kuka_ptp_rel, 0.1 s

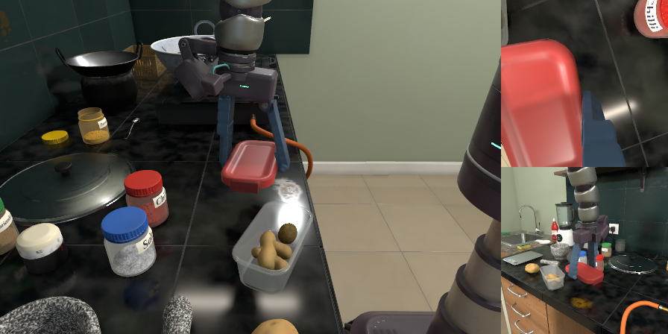R joints 2 21 -2 19 3 12 100, 646 3 913, 10 1 -99, 98 -19 10, 99. Torso joints 343. Camera 595 580 1236, 1 -86 -51, -100 -1 0

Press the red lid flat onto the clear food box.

PTP_REL {A1 -0.92, A2 0.07, A3 -1.06, A4 -0.40, A5 0.75, A6 0.87, A7 4.03}
GRIP(83.5)
